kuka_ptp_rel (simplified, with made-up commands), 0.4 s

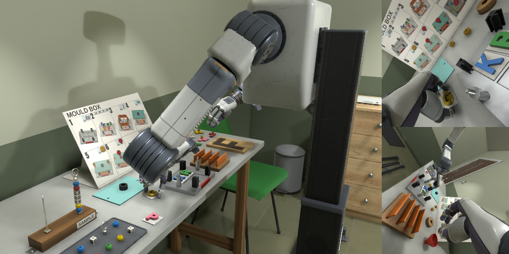R joints -22 34 17 111 96 -68 -102, 394 -287 155, 50 27 -82, 5 94 33, 15, tips 15 32 125, 24 61 125, 6 62 125, -10 40 66, -22 39 60. L joints 30 35 -82 106 -5 -75 68, 424 123 15, 5 24 -97, -98 19 0, 30, tips 15 -15 125, 15 -77 126, 7 -43 74, -10 -40 66, -21 -39 60. Torso joints 858. Base. Camera -198 970 574, 46 -83 -30, -87 -49 1

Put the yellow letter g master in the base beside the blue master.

R: PTP_REL {A1 -0.08, A2 -0.01, A3 0.08, A4 0.02, A5 0.06, A6 -0.02, A7 -0.07}
L: PTP_REL {A1 0.04, A2 0.12, A3 0.08, A4 0.59, A5 0.09, A6 -0.48, A7 -0.13}
L: GRIP(20.7)
L: SET_thumb({thumb_x -0.1, thumb_y -3.8, thumb_z -0.8})
L: SET_index({index_x 0.1, index_y 6.8, index_z -0.1})
